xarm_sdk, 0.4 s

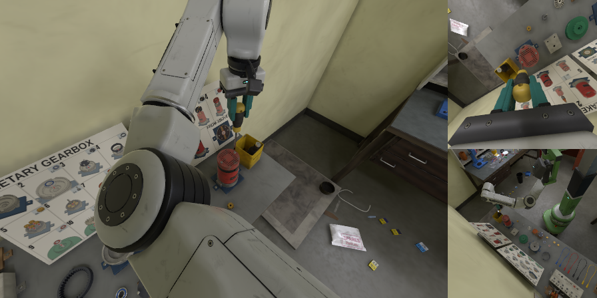R 870 109 353, 0 1 -100, -23 97 1, 31. Base. Head -6 52. Camera 517 187 650, 61 -6 -79, -10 -99 0
arm.set_servo_cartesian([870.5, 108.9, 353.2, 179.7, 0.1, -166.7])
arm.set_gripper_position(280)
base.move(0.0, 0.0, 0.0)
head.move(-6.0, 52.0)

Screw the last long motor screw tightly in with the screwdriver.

arm.set_servo_cartesian([871.2, 106.9, 353.4, 179.8, 0.1, -110.3])
arm.set_gripper_position(194)
